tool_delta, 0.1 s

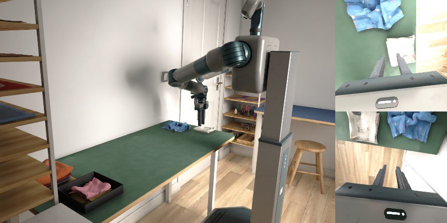R 265 488 2124, 0 100 0, -80 0 59, 35. L 266 548 1882, 5 100 6, 59 -8 80, 40. Base. Camera 1396, 1 24 97, 100 -2 0

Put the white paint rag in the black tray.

R500500500 L500500502 B500500500
